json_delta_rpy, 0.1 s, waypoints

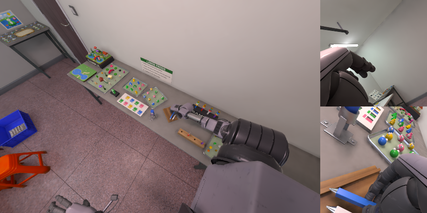R 346 -514 43, 0 0 -100, 100 -8 0, 7, tips 16 35 125, 21 56 125, 5 58 124, -12 41 57, -28 39 52. L 443 257 384, 75 26 -61, -59 -17 -79, 96, tips 15 12 123, 26 -105 124, 5 -106 125, -16 -106 122, -40 -102 103. Base. Camera 197 -56 983, 28 -42 -87, -83 -55 0

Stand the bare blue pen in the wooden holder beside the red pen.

{"right": {"position": {"x": -25.6, "y": 21.2, "z": 20.1}, "rotation": {"roll": -13.0, "pitch": 0.2, "yaw": 0.5}, "grip": 0.00, "thumb": {"thumb_x": 2.6, "thumb_y": 15.0, "thumb_z": -5.1}, "index": {"index_x": -1.0, "index_y": -11.0, "index_z": -4.0}, "middle": {"middle_x": 0.0, "middle_y": -4.1, "middle_z": -1.7}, "ring": {"ring_x": 0.0, "ring_y": 0.7, "ring_z": -0.6}, "little": {"little_x": 0.1, "little_y": 0.7, "little_z": -1.3}}, "left": {"position": {"x": -0.1, "y": 0.1, "z": -0.1}, "rotation": {"roll": -0.2, "pitch": 0.4, "yaw": 0.0}}, "base": {"forward": -0.3, "left": -0.3, "turn_left": 0.1}}
